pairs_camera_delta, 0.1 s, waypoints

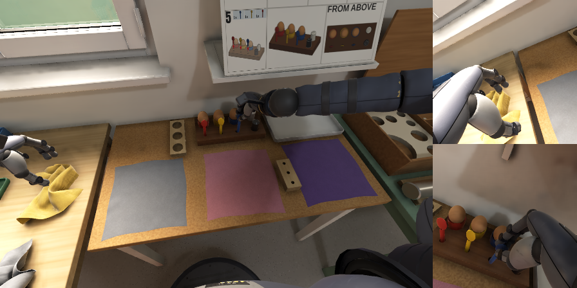R 87 -101 681, -29 48 83, -11 -87 47, 1, tips 15 36 125, 24 53 126, 7 53 126, -10 43 55, -22 42 51. L -411 56 459, 16 56 81, 34 74 -58, 65, tips 15 -7 124, 24 -87 125, 6 -87 125, -10 -40 66, -21 -39 59. Base. Head -10 52. Camera 610, 0 -62 -79

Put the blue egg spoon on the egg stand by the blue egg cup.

R: position x=-1 y=-6 z=+6 rotation rx=+0.1 ry=+0.0 rz=+0.3 grip=-1 thumb thumb_x=+1 thumb_y=+12 thumb_z=-3 index index_x=-2 index_y=-7 index_z=-2 middle middle_x=-1 middle_y=-6 middle_z=-3 ring ring_x=+0 ring_y=+0 ring_z=+0 little little_x=+0 little_y=+0 little_z=+0 | L: position x=+0 y=+0 z=+0 rotation rx=+0.1 ry=-0.1 rz=-0.6 grip=+1 thumb thumb_x=+0 thumb_y=+1 thumb_z=+0 index index_x=+0 index_y=+0 index_z=+0 middle middle_x=+0 middle_y=+0 middle_z=+0 ring ring_x=+0 ring_y=+0 ring_z=+0 little little_x=+0 little_y=+0 little_z=+0 | head pan=+0.0 tilt=-0.2
